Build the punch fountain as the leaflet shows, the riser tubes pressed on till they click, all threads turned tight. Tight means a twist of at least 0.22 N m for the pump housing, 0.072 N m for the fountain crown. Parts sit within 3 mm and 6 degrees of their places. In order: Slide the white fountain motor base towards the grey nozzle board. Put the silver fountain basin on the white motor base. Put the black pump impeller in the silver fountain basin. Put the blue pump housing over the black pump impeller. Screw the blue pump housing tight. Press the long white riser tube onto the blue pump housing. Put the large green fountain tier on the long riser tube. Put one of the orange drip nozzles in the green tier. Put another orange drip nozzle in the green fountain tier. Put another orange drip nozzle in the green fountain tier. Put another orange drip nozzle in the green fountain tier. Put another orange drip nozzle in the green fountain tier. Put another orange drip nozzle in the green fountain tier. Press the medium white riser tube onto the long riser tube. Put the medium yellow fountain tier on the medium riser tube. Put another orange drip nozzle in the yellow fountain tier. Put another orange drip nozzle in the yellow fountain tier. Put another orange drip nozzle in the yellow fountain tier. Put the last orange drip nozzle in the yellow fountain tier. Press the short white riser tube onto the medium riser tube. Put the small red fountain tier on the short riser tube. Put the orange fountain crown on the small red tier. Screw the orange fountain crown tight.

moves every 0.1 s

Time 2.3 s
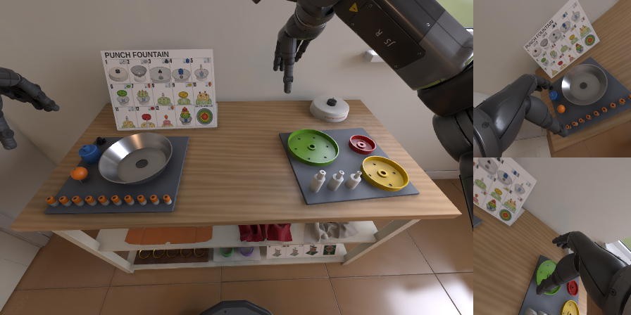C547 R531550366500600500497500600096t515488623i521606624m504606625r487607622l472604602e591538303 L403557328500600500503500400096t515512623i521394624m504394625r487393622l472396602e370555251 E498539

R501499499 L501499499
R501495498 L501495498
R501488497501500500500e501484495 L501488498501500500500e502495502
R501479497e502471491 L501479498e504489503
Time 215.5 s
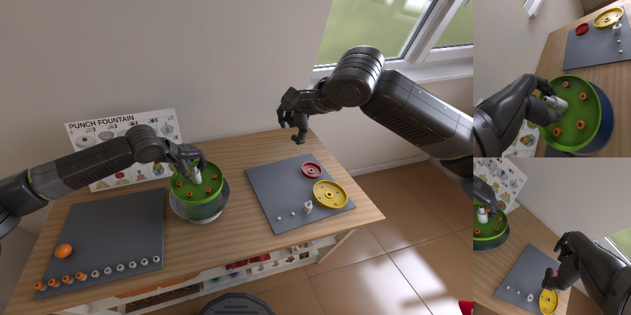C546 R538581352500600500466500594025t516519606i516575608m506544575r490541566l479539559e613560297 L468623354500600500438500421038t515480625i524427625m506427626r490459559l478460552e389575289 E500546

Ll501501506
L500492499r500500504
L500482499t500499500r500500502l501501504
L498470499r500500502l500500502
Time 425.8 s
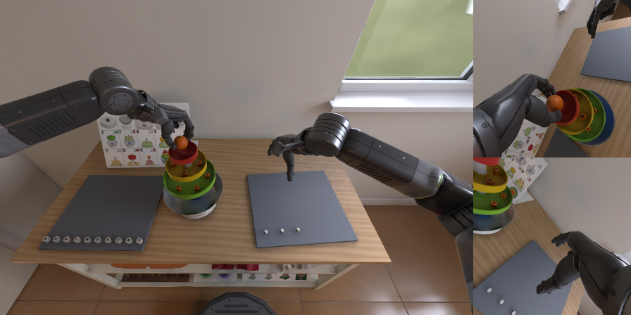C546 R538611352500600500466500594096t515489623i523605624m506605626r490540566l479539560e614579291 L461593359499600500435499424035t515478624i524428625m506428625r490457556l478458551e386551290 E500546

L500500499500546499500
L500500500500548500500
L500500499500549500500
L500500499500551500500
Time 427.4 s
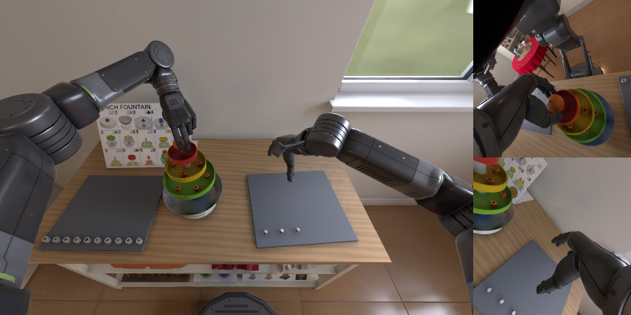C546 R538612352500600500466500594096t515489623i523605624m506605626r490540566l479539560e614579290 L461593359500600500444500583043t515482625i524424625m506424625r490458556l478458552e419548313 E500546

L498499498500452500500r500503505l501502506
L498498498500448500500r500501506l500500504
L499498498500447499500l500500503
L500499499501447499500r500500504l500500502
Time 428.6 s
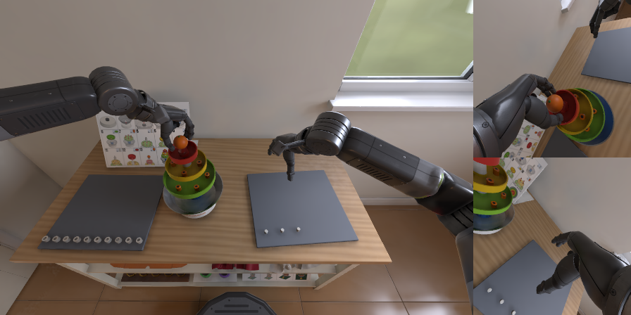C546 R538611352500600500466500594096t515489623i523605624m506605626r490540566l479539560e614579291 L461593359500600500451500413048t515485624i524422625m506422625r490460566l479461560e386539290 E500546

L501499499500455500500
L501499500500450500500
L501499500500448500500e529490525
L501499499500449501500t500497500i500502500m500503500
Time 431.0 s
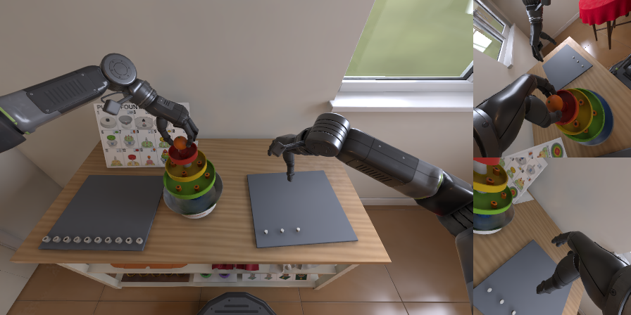C546 R538611352500600500466500594096t515489623i523605624m506605626r490540566l479539560e614579291 L461593359499600500400499507035t516478624i524428625m506427625r490458556l478458551e395548300 E500546

L500499500499553500500
L501500500500554500500e551499530
L501499499500552500500t499489498i499505499r500499500
L501499499499545500500t499495499i499502499m500503499
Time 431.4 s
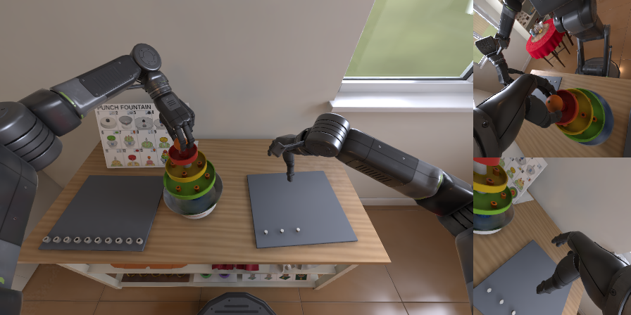C546 R538612352500600500466500594096t515489623i523605624m506605626r490540566l479539560e614579291 L461594359500600500433500574035t516478624i524428625m506427625r490458556l478458551e414550311 E500546

L501499499499535501500t500501500i500499500m500499500r500501500
L500499499500521501500r500501500
Lt500502500i500498500m500498500
L500499498500502500500t500502500i500498500m500498500
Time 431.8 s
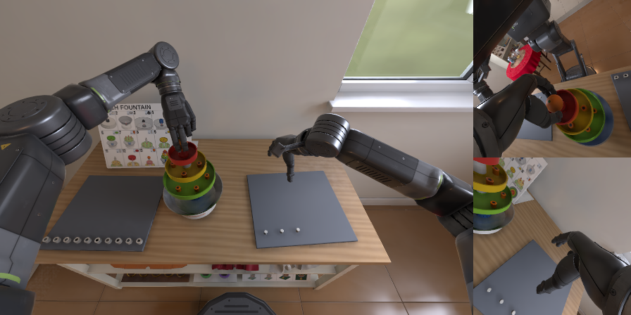C546 R538612352500600500466500594096t515489623i523605624m506605626r490540566l479539560e614579290 L461594359500600500461500592039t516479624i524426625m506426625r490458556l478458551e423549314 E500546

Lt500503500i500497500m500497500
L500499499t500503500r500500501l500501501
Lt499503500r500502503l501502503
Lr500501506l501502505
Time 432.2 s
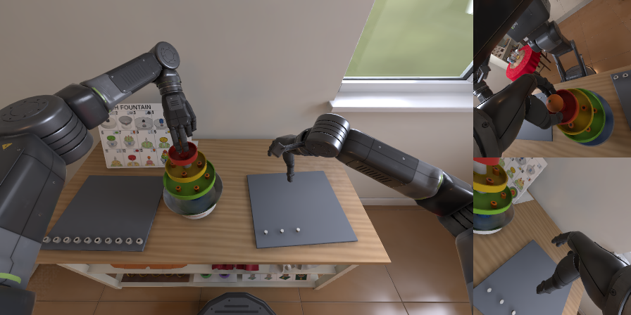C546 R538612352500600500466500594096t515489623i523605624m506605626r490540566l479539560e614579290 L461594359500600500461500592045t516483624i524424625m506423625r490459557l478460552e424549314 E500546

L500499498500499500500i499499500l500501503
L499498498500490500500r500500503l500500502e492498498
L499498498500479500500r500500502l500500502
L498499498500466501500r500500502
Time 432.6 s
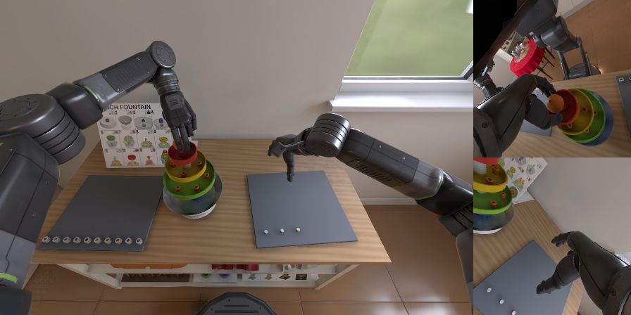C546 R538612352500600500466500594096t515489623i523605624m506605626r490540566l479539560e614579290 L461593359500600500448500586046t515484624i523423625m506423625r490460563l478461556e420548313 E500546

L499499498501455500500r500500502e456502481
L498499498501449499500r500500502l500500502
L498498498500447499500r500500502
L500499498500448499500e457497471
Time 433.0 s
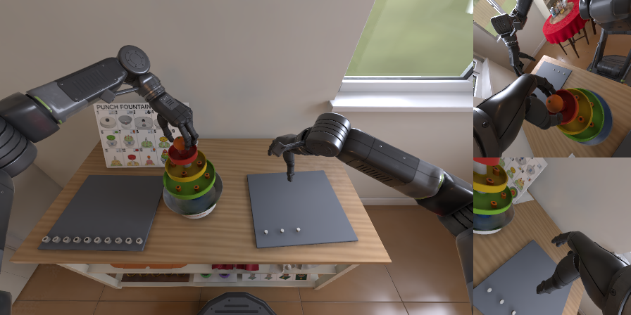C546 R538611352500600500466500594096t515489623i523605624m506605626r490540566l479539560e614579291 L461593359499600500406499533046t515484624i523423625m506423625r490460565l478461558e402549304 E500546

L501499499500447499500l501500501
L501499498500448499500
L501498498501450500500e476483475
L501498499501454500500e485475481
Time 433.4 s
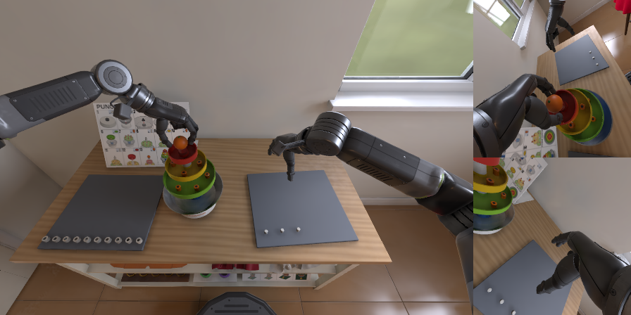C546 R538611352500600500466500594096t515489623i523605624m506605626r490540566l479539560e614579291 L461593358499600499408499460046t515484624i523423625m506423625r490459566l479461559e388544292 E500546

L501498499501458499500
L501499499500459499500
L501499499500460500500e501490499
L501499499500460500500e504505506
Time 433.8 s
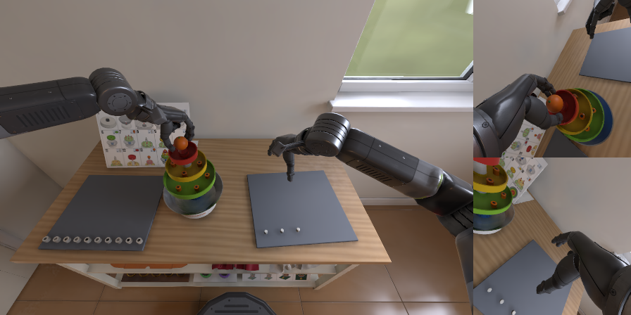C546 R538611352500600500466500594096t515489623i523605624m506605626r490540566l479539560e614579291 L461593359500600499447499415046t515484624i523423625m506423625r490459566l479461559e387537289 E500546

L501499499500456500500e509513513
L500499499500452500500
L501499500500449501500
L501498500500447501500
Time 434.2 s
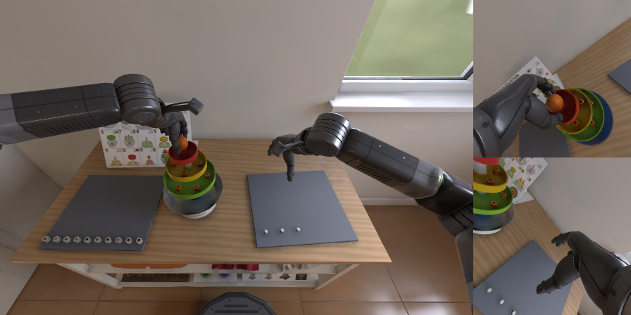C546 R538611352500600500466500594096t515489623i523605624m506605626r490540566l479539560e614579291 L461593358501600499511499401046t515484624i523423625m506423625r490459566l479461559e393540297 E500546

L501498500500454501500t500494500i500505500m500506500
L501499499500464501500t500489500i500511500m500511500e530494520
L500499498500477501500t500497500i500501500m500501500
Lt500494499i500501500m500502499r500500498l500500499
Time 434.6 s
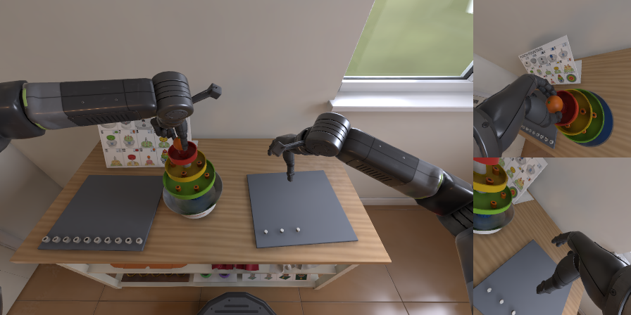C546 R538611352500600500466500594096t515489623i523605624m506605626r490540566l479539560e613579291 L461593359501600501560500420037t515479624i524428625m507427626r490459566l479461559e404537304 E500546

L499499498499504500500t501488498i500502500m499504498r500500497l500500497
L499499498499516500500t501488498i500505500m499507498
L499499499500530500500t500488498i499507499m500509498r500500497l501499497
L499500499500543500500t500490498r500500497l501499498e468504477
